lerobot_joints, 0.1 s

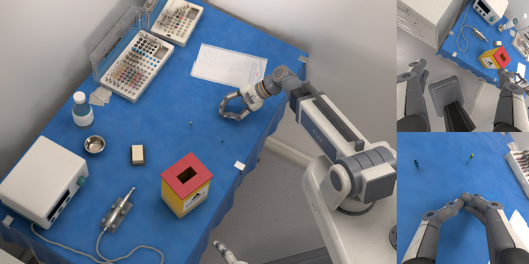R joints 86 69 38 51 -69 -45, 262 -611 29, 73 -6 -68, 32 -85 41, 0, tips 0 -6 144, 12 4 145, -12 8 146. L joints -10 116 14 22 -91 91, 510 -10 350, 32 -44 -84, -32 -88 35, 126, tips 0 75 145, 12 -74 147, -12 -74 147. Torso joints 701. Camera 734 295 1682, -19 -45 -87, -96 28 7
{"right_j1.pos": 85.5, "right_j2.pos": 68.9, "right_j3.pos": 38.0, "right_j4.pos": 50.6, "right_j5.pos": -69.2, "right_j6.pos": -44.5, "right_grip.pos": 0, "right_thumb_x.pos": 0.0, "right_thumb_y.pos": -6.4, "right_thumb_z.pos": 144.4, "right_index_x.pos": 11.5, "right_index_y.pos": 4.4, "right_index_z.pos": 145.0, "right_middle_x.pos": -11.5, "right_middle_y.pos": 8.4, "right_middle_z.pos": 146.1, "left_j1.pos": -10.4, "left_j2.pos": 116.5, "left_j3.pos": 14.3, "left_j4.pos": 22.3, "left_j5.pos": -91.2, "left_j6.pos": 91.2, "left_grip.pos": 100, "left_thumb_x.pos": 0.0, "left_thumb_y.pos": 75.2, "left_thumb_z.pos": 145.4, "left_index_x.pos": 11.5, "left_index_y.pos": -74.1, "left_index_z.pos": 146.5, "left_middle_x.pos": -11.5, "left_middle_y.pos": -74.1, "left_middle_z.pos": 146.5, "t1.pos": 701.4}

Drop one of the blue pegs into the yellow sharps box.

{"right_j1.pos": 85.1, "right_j2.pos": 70.3, "right_j3.pos": 36.6, "right_j4.pos": 50.0, "right_j5.pos": -70.9, "right_j6.pos": -44.1, "right_grip.pos": 0, "right_thumb_x.pos": 0.0, "right_thumb_y.pos": -0.3, "right_thumb_z.pos": 141.6, "right_index_x.pos": 11.5, "right_index_y.pos": 2.4, "right_index_z.pos": 144.0, "right_middle_x.pos": -11.5, "right_middle_y.pos": 2.0, "right_middle_z.pos": 143.9, "left_j1.pos": -10.4, "left_j2.pos": 116.5, "left_j3.pos": 14.3, "left_j4.pos": 22.3, "left_j5.pos": -91.2, "left_j6.pos": 91.2, "left_grip.pos": 100, "left_thumb_x.pos": 0.0, "left_thumb_y.pos": 75.2, "left_thumb_z.pos": 145.4, "left_index_x.pos": 11.5, "left_index_y.pos": -74.1, "left_index_z.pos": 146.5, "left_middle_x.pos": -11.5, "left_middle_y.pos": -74.1, "left_middle_z.pos": 146.5, "t1.pos": 701.5}
